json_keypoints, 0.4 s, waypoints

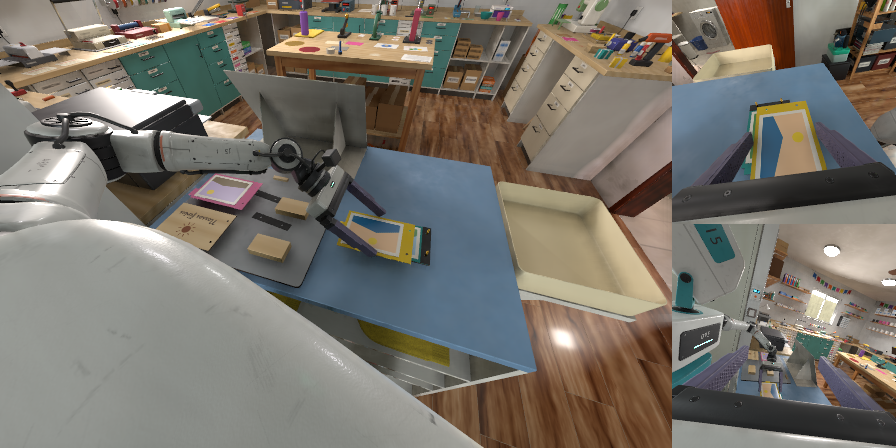R 425 -227 450, 2 100 -7, 99 0 16, 128. L 462 150 58, 22 -75 -62, -96 -28 0, 115. Base. Head 34 50. Camera 134 43 472, 54 36 -76, 55 -83 0
{"right": {"points": [423.1, -347.2, 458.6, 352.0, -227.1, 438.8, 498.1, -227.8, 461.8]}, "left": {"points": [435.6, 240.5, 132.1, 397.6, 130.8, 58.0, 527.1, 169.3, 57.9]}, "base": [0.0, 0.0, 0.000], "head": [0.587, 0.868]}

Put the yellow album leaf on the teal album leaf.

{"right": {"points": [423.3, -347.2, 458.5, 352.1, -227.1, 438.7, 498.3, -227.8, 461.7]}, "left": {"points": [449.1, 230.7, 130.1, 415.0, 122.3, 55.9, 536.8, 158.5, 55.9]}, "base": [-0.2, 0.0, 0.000], "head": [0.587, 0.867]}
